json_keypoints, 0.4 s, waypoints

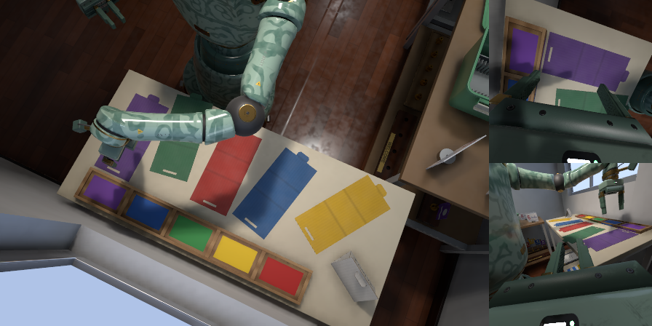R 308 -195 125, 26 96 -1, 96 -26 10, 24. L 599 55 127, 5 -24 -97, -98 -20 0, 110. Base. Camera 645 481 1062, -19 -12 -97, -55 83 0
{"right": {"points": [276.5, -311.2, 126.1, 286.9, -189.7, 123.4, 329.2, -201.2, 127.6]}, "left": {"points": [592.8, 83.4, 243.2, 535.0, 41.6, 126.9, 662.3, 68.1, 126.8]}, "base": [0.0, 0.0, 0.000]}

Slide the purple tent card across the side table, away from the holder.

{"right": {"points": [275.4, -306.3, 120.6, 278.8, -184.5, 117.5, 320.9, -193.2, 122.6]}, "left": {"points": [593.1, 78.2, 229.4, 550.3, 39.0, 113.0, 648.2, 59.5, 113.1]}, "base": [0.0, -0.1, 0.000]}
